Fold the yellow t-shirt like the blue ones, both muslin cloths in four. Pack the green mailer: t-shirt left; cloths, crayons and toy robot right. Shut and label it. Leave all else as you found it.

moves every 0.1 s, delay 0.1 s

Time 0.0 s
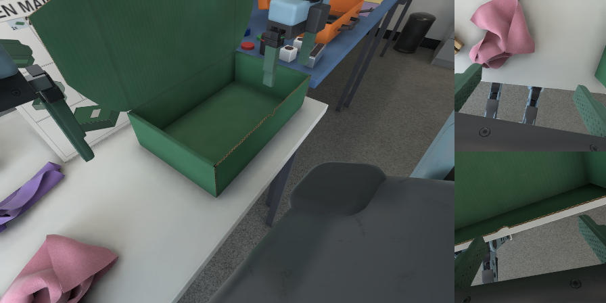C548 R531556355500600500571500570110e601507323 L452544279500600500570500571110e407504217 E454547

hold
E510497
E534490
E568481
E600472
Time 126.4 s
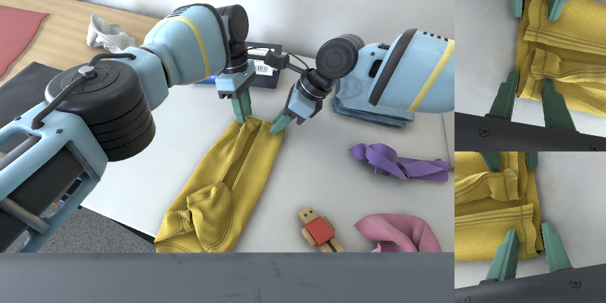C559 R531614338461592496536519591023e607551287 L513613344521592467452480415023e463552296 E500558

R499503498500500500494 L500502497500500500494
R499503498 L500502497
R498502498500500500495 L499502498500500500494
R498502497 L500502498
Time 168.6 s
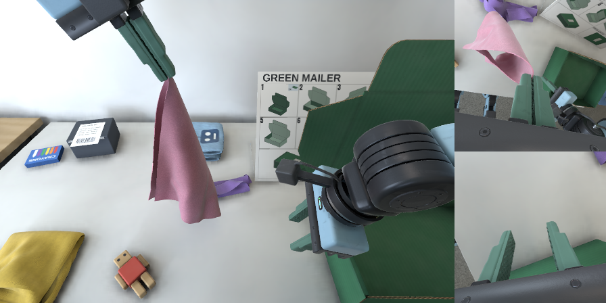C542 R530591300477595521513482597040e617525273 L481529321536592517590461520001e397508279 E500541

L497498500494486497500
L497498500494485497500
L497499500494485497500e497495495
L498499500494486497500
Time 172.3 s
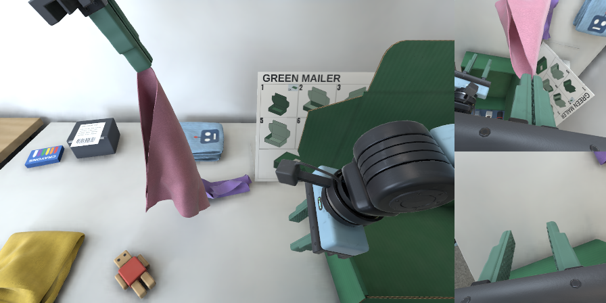C542 R530591300477595521513482597040e618525273 L475526321536591517493484598001e393505274 E500541

hold
hold
hold
hold
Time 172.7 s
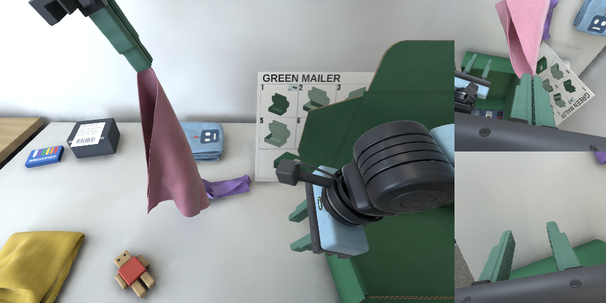C542 R530591300477595521513482597040e618525273 L475526321536591517493484598001e393505274 E500541

hold
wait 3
R499498500500500502500 L499500499503507501500
R498497500500500503500 L499500499506514503500
R498497500500500504500 L498500499507517503500e499501500
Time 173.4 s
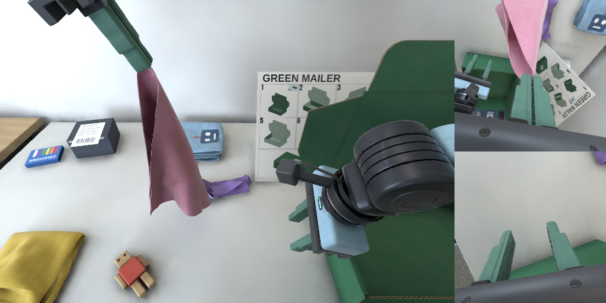C542 R530591300476595521513482597040e618525273 L475526321537591517497482598001e393505274 E500541

R498496500500500504500 L498500500507517503500
R498496500500500503500 L498499500507517503500
R497496500500500503500 L498500499507517504500
R497496500499500504500 L498500499506517504500
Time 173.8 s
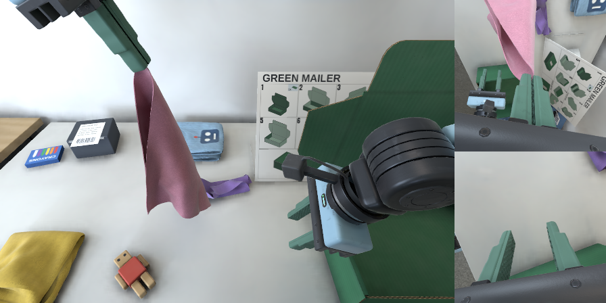C542 R529589300471593521514483597040e620526271 L474526320537591518523472593001e392506274 E500541

R497496500499500504500 L499500499506517503500
R497496500500501503500 L499500499507517503500
R497496500500501503500 L498500499507517503500
R497496500500500503500 L497500499507517503500
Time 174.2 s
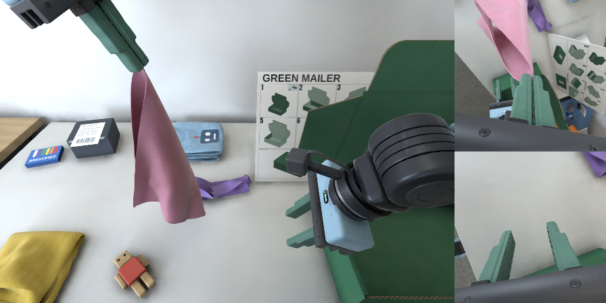C542 R528587300466592521515484597040e621527270 L473526320537591517548465581001e392508275 E500541

R497496500500500504500 L498500499507517503500e498501499
R497496500500500504500 L498500499507517504500
R497496500500500503500 L498500499507517504500
R497496500500500503500 L498500499506516503500
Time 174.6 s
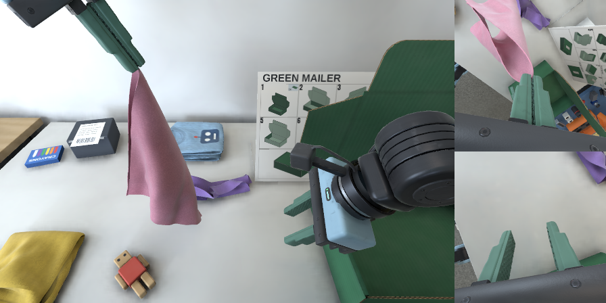C542 R526586300461590521516485597040e622527269 L472526320537591518568461562001e391509275 E500541

R497496500500500504500 L497500499506516503500
R497496500500500504500e501498497 L498500499507517503500
R496495500499500503500 L498500499507517503500
R496495500499500503500 L497500499507517504500
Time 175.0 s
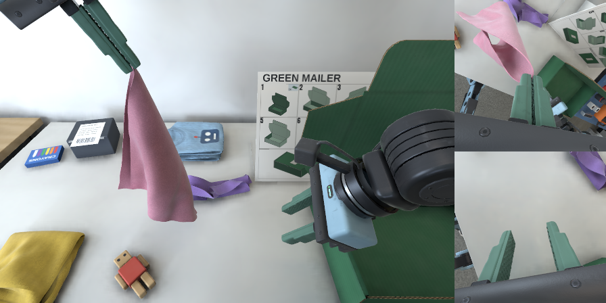C542 R525584300457588521517486597040e623527268 L471526319537591517583459538001e390511275 E500541

R496495501500500504500 L497500499507517504500
R497496500500501504500 L498500499507517503500e498501499
R497496500500501504500 L498500499507517503500
R496495500500500504500 L498500499507517503500
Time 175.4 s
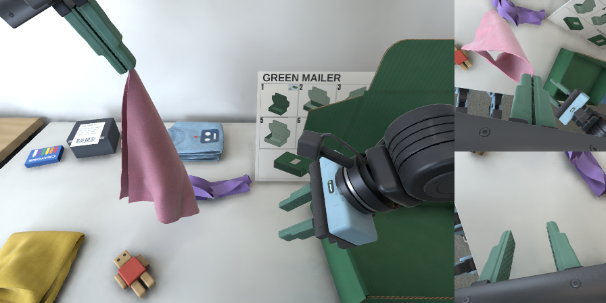C542 R523582300452585520518487597040e624527267 L470526319537591518591461511001e390512276 E500541

R496495500499500504500 L498500499506517504500
R496496500499501504500 L497500499506517504500
R496495500500501505500 L497500499507517503500
R495494500500500505500 L497500498507516503500
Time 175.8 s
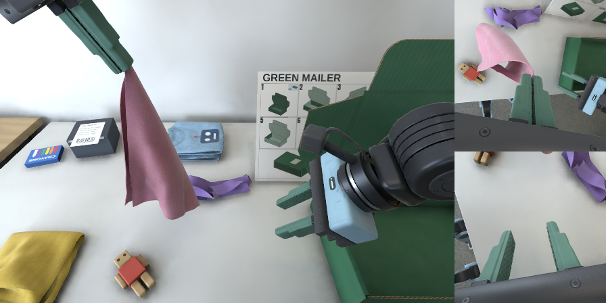C542 R522580300447583520520489597040e625528267 L469526318537591517593466483001e389513276 E500541

R495494500499500505500 L497500498507516503500
R495495501499501505500 L497500499507517504500
R495495501499501505500 L497500499507517504500e498501499
R495495500499501505500 L497500499507517503500
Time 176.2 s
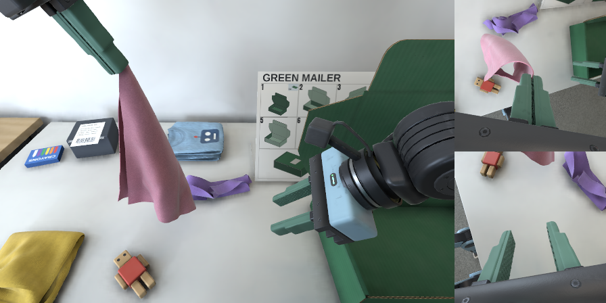C542 R520577300441579520521491597040e626530266 L468526318537591518586474457001e389515276 E500541

R495495500500501504497 L497500498507517503500
R495495500500500504500 L497500499506517503500
R495495501499500505500 L497500499506516503500
R497497501 L498500499504510502500
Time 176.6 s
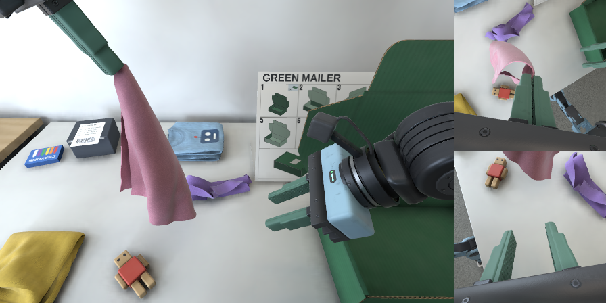C542 R517575300436575520523493597037e626531266 L467526317537591517573483434001e388517276 E500541

hold
hold
hold
R500500500
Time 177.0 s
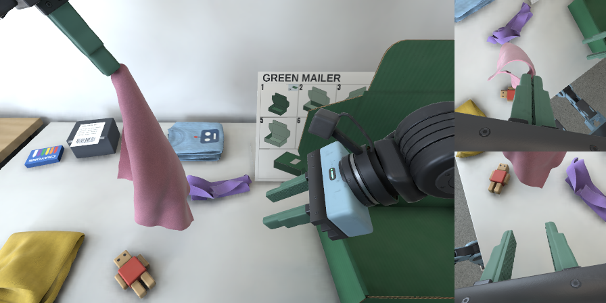C542 R516574300434573520523495597037e626531266 L466526317537591517567487427001e387517276 E500541

hold
hold
hold
L500500500501501500500
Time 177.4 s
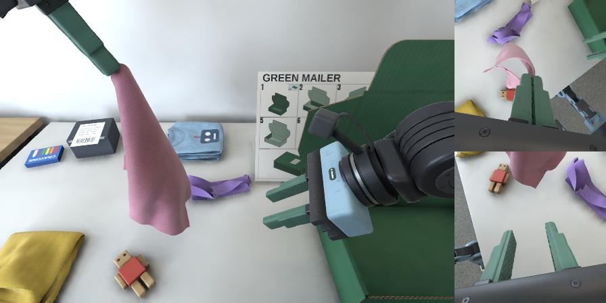C542 R516574300434573520523495597037e626531266 L466526317537591517567487427001e387517276 E500541

R497498500500500502500 L499500500503507502500
R494495500500501504500 L497500500506513503500
R494494500500501504500 L497500499507516504500e498499498
R494494500500501504500 L496500499507517504500
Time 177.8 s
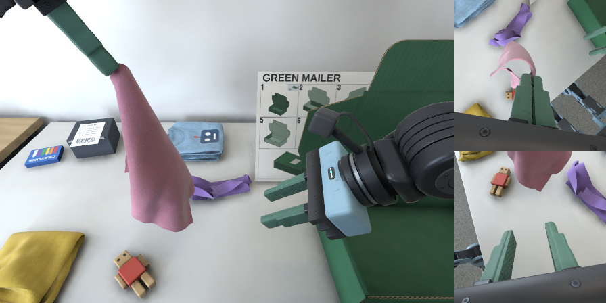C542 R515573300432571520524495597037e626531266 L466526317537591518560492420001e387518276 E500541

R495495500499501505500 L496500498507517504500
R495495501499500505500 L497501499507517503500
R495495501499500505500 L497500499506517503500
R494495501500501505500 L497500499506517504500
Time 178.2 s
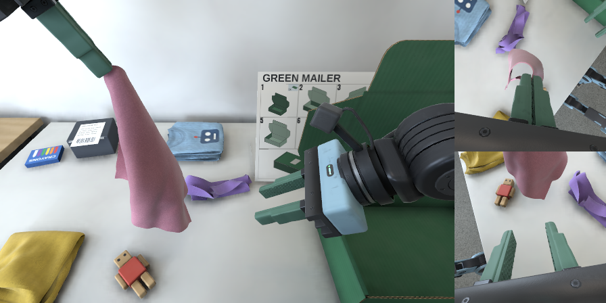C542 R513571301427566520525498597037e626533266 L464526316537591518534505406001e386519276 E500541

R494495500500501505500 L497500499507517504500
R495495500499500505497 L497500498507517503500
R495495501500500505500 L497500498507517503500
R495495501501500505500 L497500499507517504500
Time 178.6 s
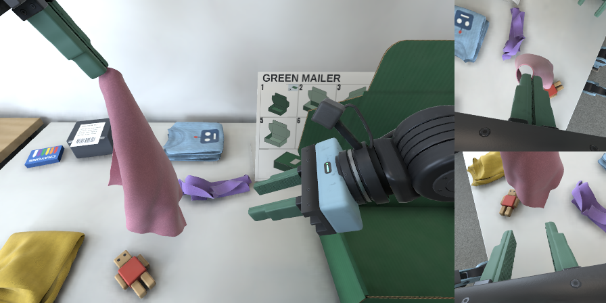C542 R510569301423560520526501597034e626534266 L463526316537591518509516402001e386521276 E500541

R495496500501500505500 L497500499507517504500
R495496500501499505500 L497500499506517503500e498502499
R495495500501499505500 L497500499506517503500
R495495501502499506500 L497500499507516504500
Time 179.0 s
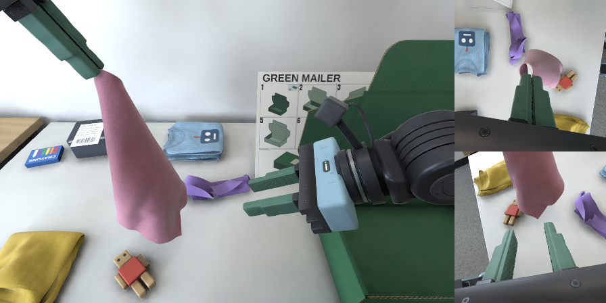C542 R508567301418554520525501597034e627536266 L461526315537591518482525405001e385522276 E500541

R495496501502499506500e500501500 L498500499507516504500
R495496501501500505500 L498500499507517503500
R494495500501500505500 L497500499507517503500
R494495500501499505500 L497500499507517504500
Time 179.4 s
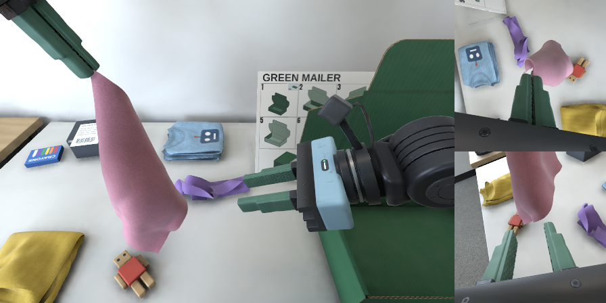C542 R506565301415548521524501597034e627536266 L460526315537591518461533414001e385523277 E500541

R495496500501499505500 L498500499506517504500e499499499
R495496500501499506497 L498500499506517503500
R495496500502499506497 L497500499507517503500
R495496501502499505500 L497500498507517504500
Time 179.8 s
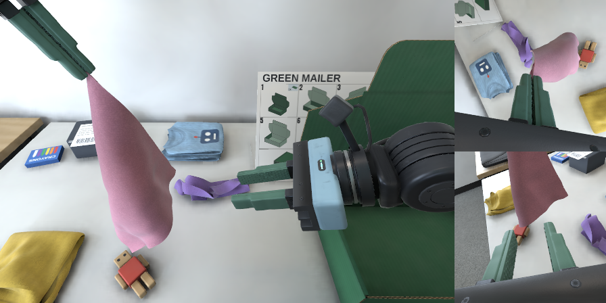C542 R503563301410539521523501597031e626539267 L459526314537591518436539433001e384524276 E500541

R495495501501499505500 L498500499507517504500
R495496500501499505500 L498500499507517503500
R495496500501500505500 L497500499506517503500
R494495500501500506500 L497500499506517503500
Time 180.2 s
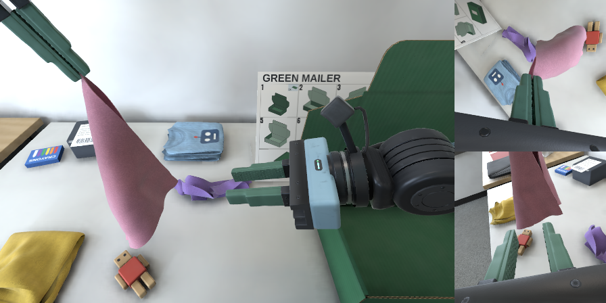C542 R501561302408533520521500598031e626540267 L458526314536591518421541454001e384525277 E500541

R495496500502499506500 L498500499507517503500e497499497
R495497500502499505500 L498500499507517504500e495492493
R495496500501499505500 L497499498507516504500
R495496500501499505500 L497499499506515503500
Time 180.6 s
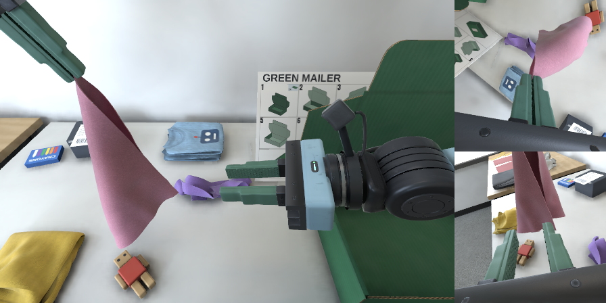C542 R498559302405524520520499598031e625543269 L457526313536592518409539483001e383524275 E500541

L499500500504510502500
hold
L500500500
hold
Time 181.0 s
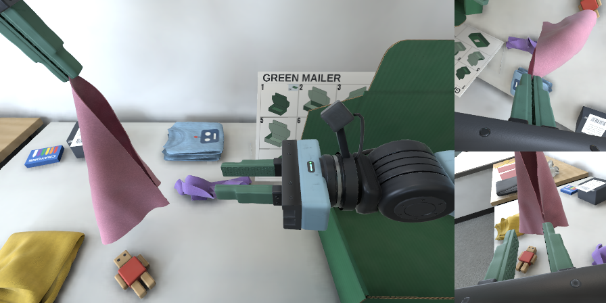C542 R498559302404520519520499598031e625543269 L456526313536591518407537496001e383525275 E500541

hold
hold
hold
E501500
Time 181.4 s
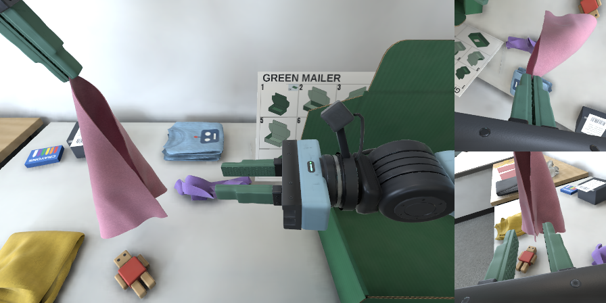C542 R498559302404521519520499598031e625543269 L456526313536591518407538496001e383525275 E500541

E513500
E537500
E565500
E582500
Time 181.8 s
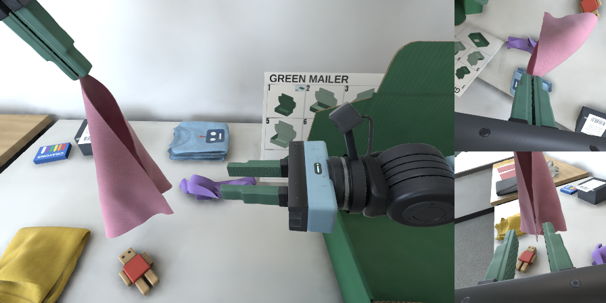C542 R501559302405521524525499597031e627543263 L461526315537591516407538500001e385525281 E503541

E577500
E552499
hold
hold
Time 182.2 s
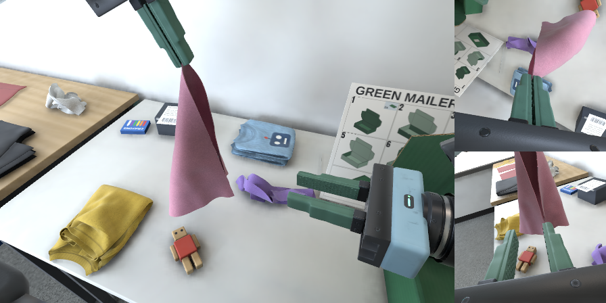C541 R525559297418521554555499583031e631544219 L491526323540591503412538531001e409525316 E522541

hold
hold
hold
hold
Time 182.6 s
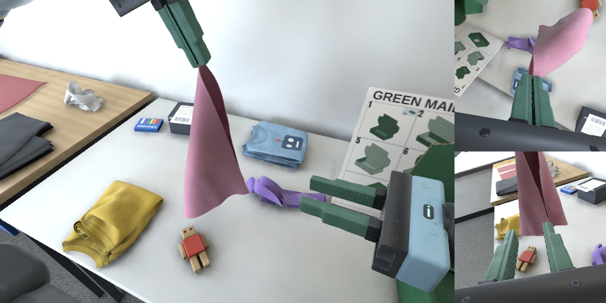C541 R527559297419521555557499582031e631544217 L493526323540591502413538532001e411525317 E523541

hold
hold
hold
hold
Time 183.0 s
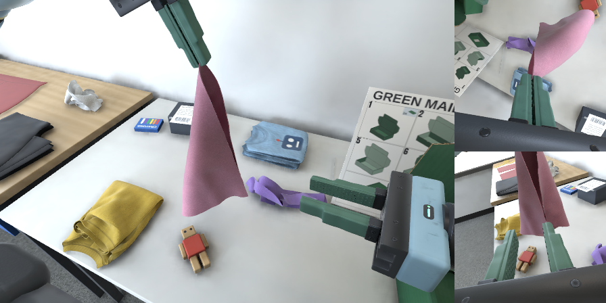C541 R527559297419521555557499582031e631544217 L493526323540591502413538532001e411525317 E523541

hold
hold
hold
hold
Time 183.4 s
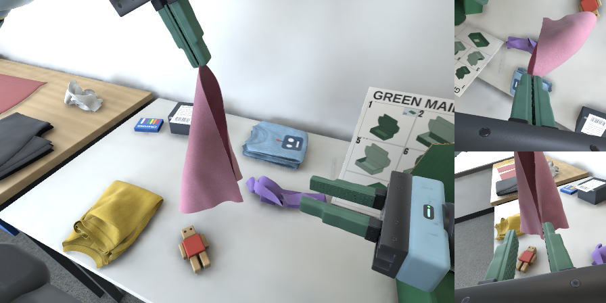C541 R527559297419521555557499582031e631544217 L493526323540591502413538532001e411525317 E523541

hold
hold
hold
hold
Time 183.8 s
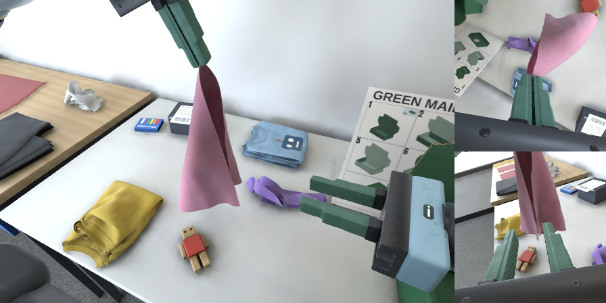C541 R527559297419521555557499582031e631544217 L493526323540591502413538532001e411525317 E523541

hold
hold
hold
hold
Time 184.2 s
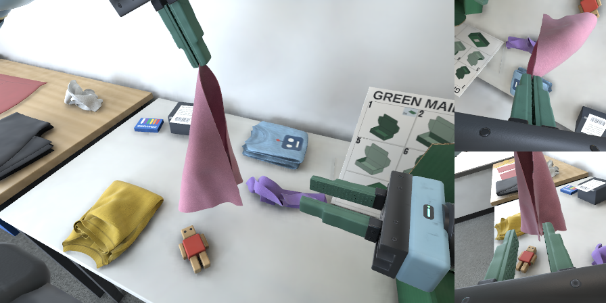C541 R527559297419521555557499582031e631544217 L493526323540591502413538532001e411525317 E523541

hold
hold
hold
hold
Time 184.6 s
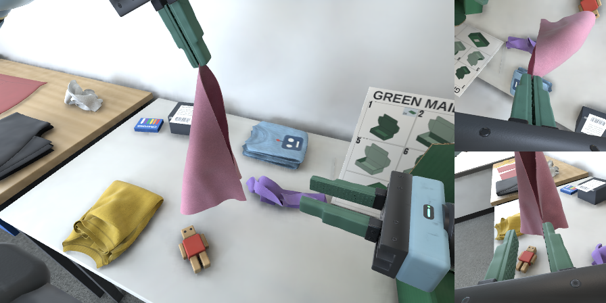C541 R527559297419521555557499582031e631544217 L493526323540591502413538532001e411525317 E523541

hold
hold
hold
hold
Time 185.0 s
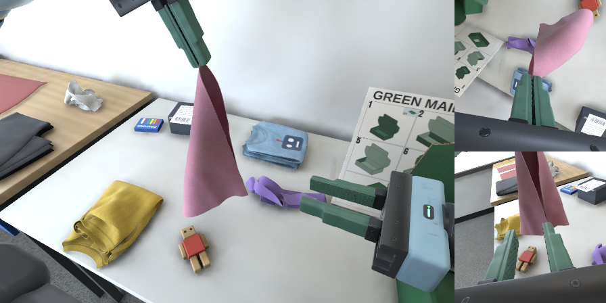C541 R527559297419521555557499582031e631544217 L493526323540591502413538532001e411525317 E523541

hold
hold
R499504503501500501500
R497509505501500502500
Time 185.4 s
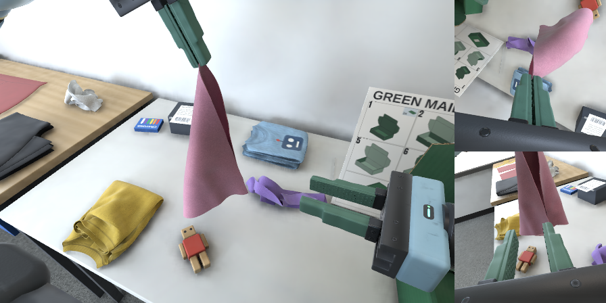C541 R527559297419520556557499582031e631544217 L493526323540591502413538532001e411525317 E523541

R496514507501499502500
R495517509501499502500
R494520511502499503500e494524510
R494523512502499503503e492542508 Le499499499
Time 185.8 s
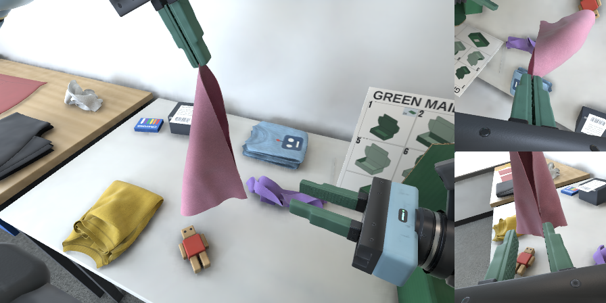C541 R525565300418517555556500583031e629547220 L493526323540591502413537532001e411525317 E523541

R495524513502498503500e489551504
R494523512502498503500e486552501
R494523510502499503500
R495519509502500503500
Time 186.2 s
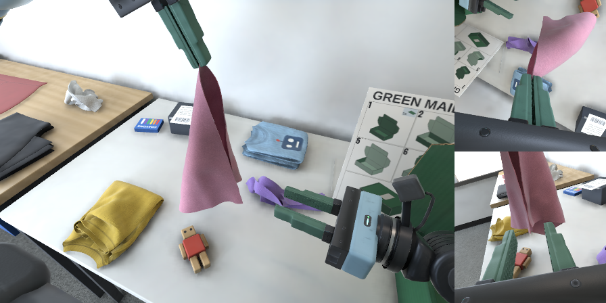C541 R522576305416511553553500585034e625568223 L493526323540591502413537532001e410525317 E523541

R496515508502499502500
R497511506501499501500
R498506503
hold
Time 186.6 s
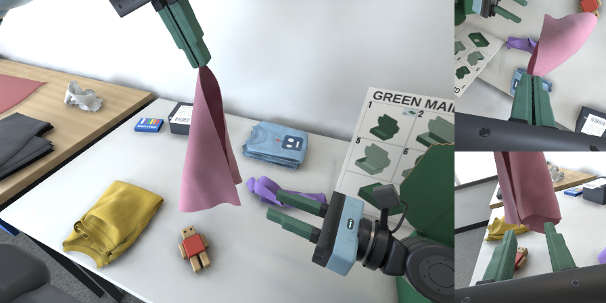C541 R520582308415508552552500585034e619582222 L493526323540591502413537532001e410525317 E523541

R500501500
hold
hold
hold
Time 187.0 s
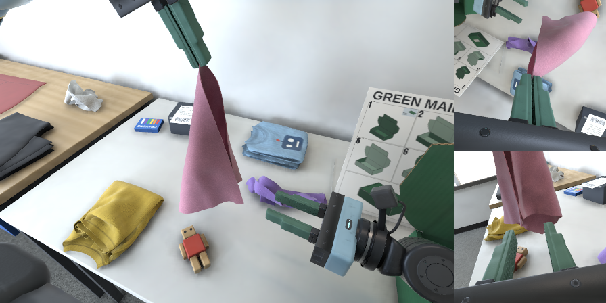C541 R520582308415508552552500585034e619582222 L493526323540591502413538532001e410525317 E523541

hold
hold
hold
hold
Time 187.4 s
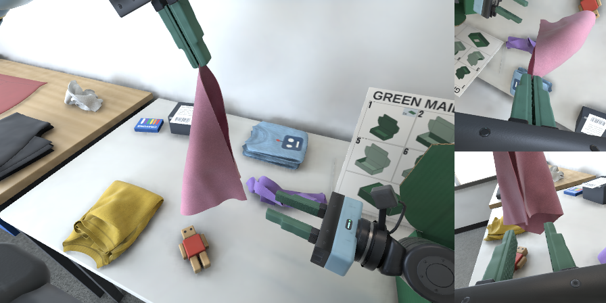C541 R520582308415508552552500585034e619582222 L493526323540591502413538532001e410525317 E523541

hold
hold
hold
hold
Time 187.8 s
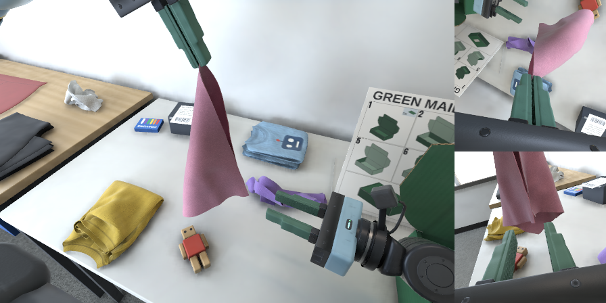C541 R520582308415508552552500585034e619582222 L493526323540591502413538532001e410525317 E523541

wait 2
Re503493502
Re506486505
Re506484505
Re504486504
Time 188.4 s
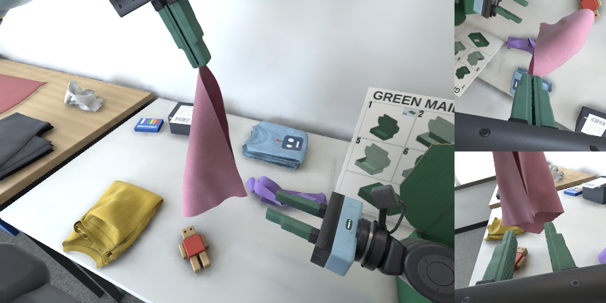C541 R520582308415508552552500585034e621577224 L493526323540591502413537532001e410524317 E523541

Re503488504
R500501500e503489504
R501501501e503490503
Re502491503
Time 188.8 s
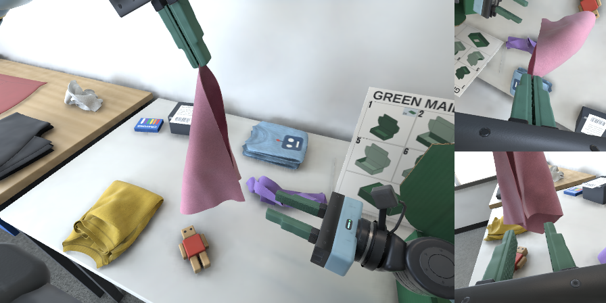C541 R520582308415507552552500585034e622572225 L493526323540591502413537532001e410524317 E523541

hold
hold
hold
hold
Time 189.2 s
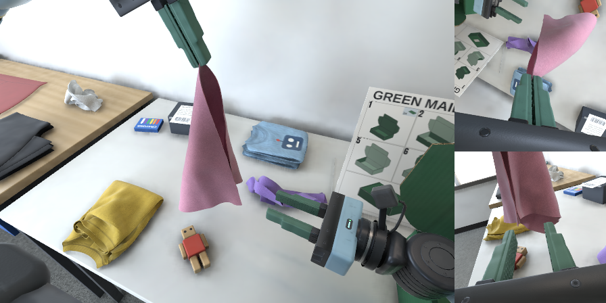C541 R520582308415507552552500586034e622571226 L493526323540591502413538532001e410524317 E523541

hold
hold
hold
hold
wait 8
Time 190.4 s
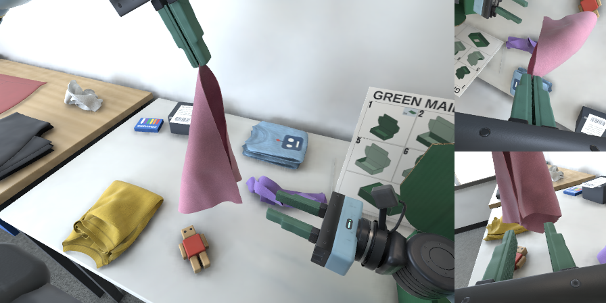C541 R520582308415507552552500586034e622571226 L493526323540591502413538532001e410524317 E523541

hold
hold
hold
hold
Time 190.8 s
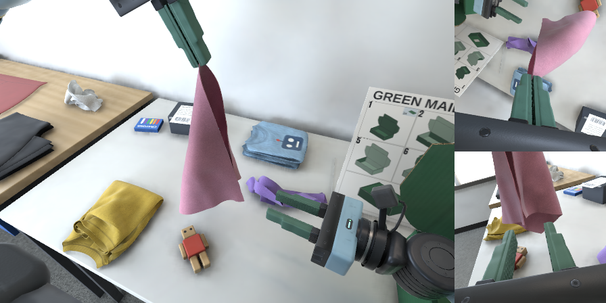C541 R520582308415507552552500586034e622571226 L493526323540591502413538532001e410524317 E523541

hold
hold
hold
hold
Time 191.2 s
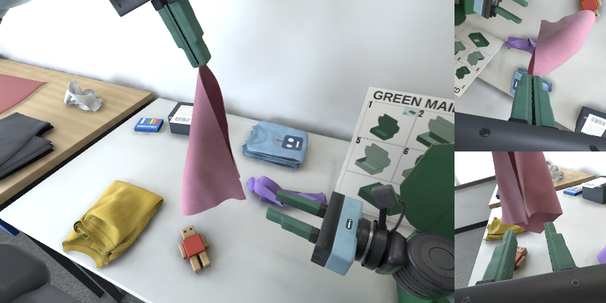C541 R520582308415507552552500586034e622571226 L493526323540591502413538532001e410524317 E523541

hold
hold
hold
hold
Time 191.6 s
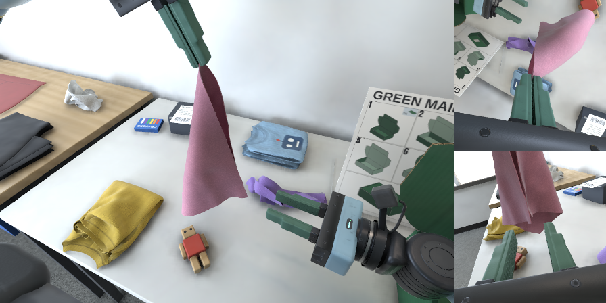C541 R520582308415507552552500586034e622571226 L493526323540591502413538532001e410524317 E523541

hold
hold
hold
hold
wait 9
